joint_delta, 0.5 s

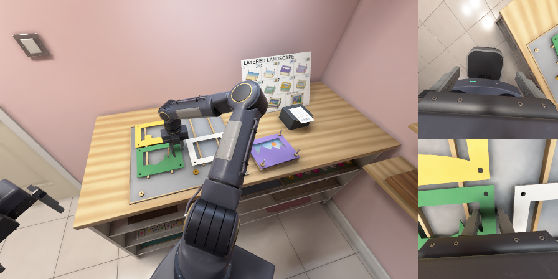R joints -97 -44 -117 96 -64 65 49, 375 -501 27, 0 0 -100, -75 -66 -1, 34. L joints -47 25 -5 86 -13 83 45, 377 -12 291, 0 0 -100, 0 -100 0, 110. Torso joints 479. Base. Head -64 48. Camera 6 -73 692, 29 -61 -74, -90 -43 0

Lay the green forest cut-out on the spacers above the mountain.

R499500499499500501500466 E501500
